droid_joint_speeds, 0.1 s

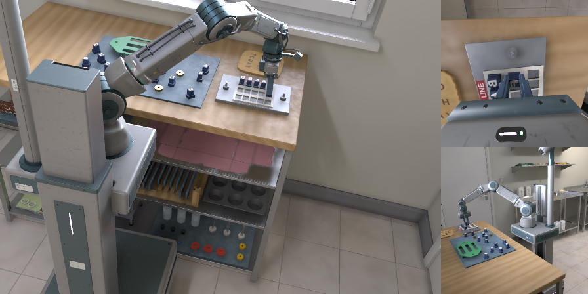R joints 59 53 27 71 -32 63 -116, 501 -463 47, -8 -11 -99, -100 0 8, 20. Torso joints 499. Base. Camera -948 -418 971, 76 5 -65, 17 -98 11

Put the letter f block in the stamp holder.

[0.17, 0.12, 0.15, -0.15, 0.20, 0.08, -0.23, 1.00, 0.000, 0.000, 0.000, 0.00]
